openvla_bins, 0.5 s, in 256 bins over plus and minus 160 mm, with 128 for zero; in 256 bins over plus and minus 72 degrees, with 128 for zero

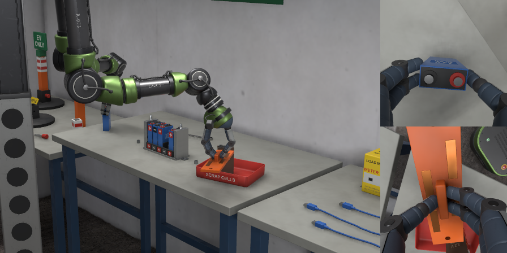R 86 84 1779, 0 96 27, -95 -8 29, 7, tips 0 -13 145, 12 10 146, -12 10 146. L -370 -75 2513, -25 93 27, 0 -28 96, 51, tips 0 34 145, 12 -34 147, -12 -34 147. Base. Camera 708, 0 -96 -27

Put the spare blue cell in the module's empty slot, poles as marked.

128 128 128 128 128 128 0 128 128 128 128 128 128 128 128 128 130 112 122 128 130 129 72 128 123 126 128 133 127 128 134 127 128 128 128
